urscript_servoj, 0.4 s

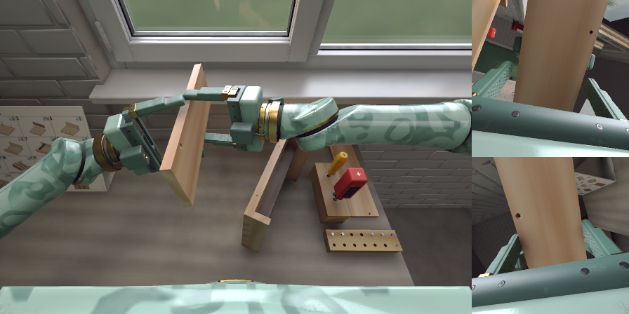R joints 77 38 -94 120 18 -12 -23, 406 69 408, 26 95 -19, -14 -16 -98, 89. L joints 14 52 -32 125 148 -33 24, 372 85 411, 25 -96 12, 14 16 98, 110. Torso joints 438. Base. Head 0 55. Camera 108 0 704, 57 0 -82, 0 -100 0
servoj([1.3465, 0.6580, -1.6406, 2.0996, 0.3090, -0.2135, -0.3994]) # right
rq_move(48) # right
servoj([0.2526, 0.9045, -0.5576, 2.1751, 2.5788, -0.5808, 0.4116]) # left
rq_move(0) # left
set_torso([0.438])
set_base([0.000, 0.000, 0.0000])
set_head([0.0000, 0.9600])

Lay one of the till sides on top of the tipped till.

servoj([1.3600, 0.6623, -1.6478, 2.1089, 0.3212, -0.2259, -0.3919]) # right
rq_move(71) # right
servoj([0.0888, 0.9008, -0.3575, 2.1732, 2.6112, -0.7279, 0.4608]) # left
set_base([0.000, 0.000, 0.0001])
set_head([-0.0017, 0.9604])
